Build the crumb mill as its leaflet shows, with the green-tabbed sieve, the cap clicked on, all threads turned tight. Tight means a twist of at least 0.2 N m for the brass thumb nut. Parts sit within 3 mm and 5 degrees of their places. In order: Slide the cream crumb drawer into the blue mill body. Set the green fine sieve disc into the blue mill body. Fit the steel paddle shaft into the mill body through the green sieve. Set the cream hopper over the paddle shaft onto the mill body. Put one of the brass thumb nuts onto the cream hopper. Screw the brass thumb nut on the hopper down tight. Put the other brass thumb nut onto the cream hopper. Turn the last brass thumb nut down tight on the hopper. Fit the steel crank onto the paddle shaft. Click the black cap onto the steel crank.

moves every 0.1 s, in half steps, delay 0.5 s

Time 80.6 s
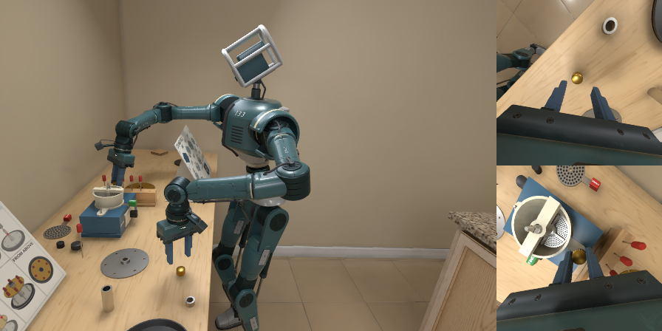C519 R379620506484597480421500562024e403561590 L458637422500600500425501434046e531565416

R500514500
R500510500
hold
hold
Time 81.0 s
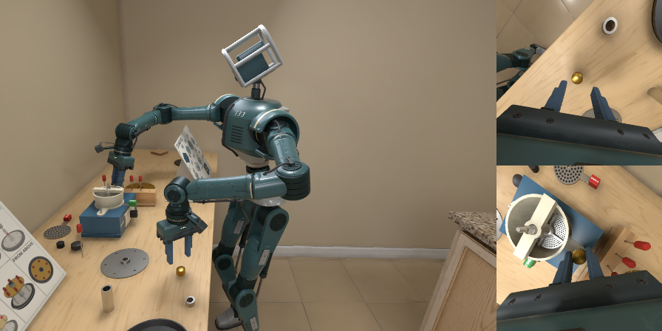C519 R379623506485597480422501563024e403563590 L458637422500600500425501434046e531565416

hold
R500500500
R500504500500500500510
R500504500500500500505
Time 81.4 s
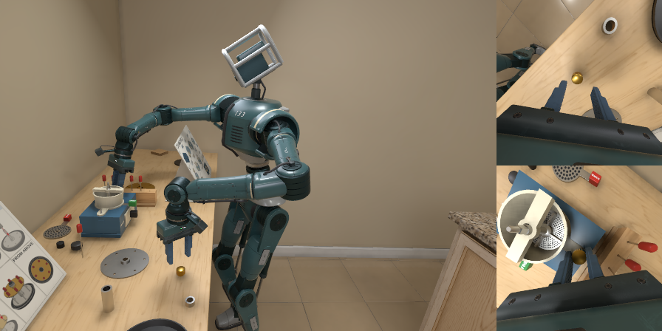C519 R379625506485597480422501563024e403564590 L458637422500600500425501434046e531565416

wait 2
R500500500502500498500
R500500500508500494500
R500500500514500488500
R500502500518500487500 L500500500
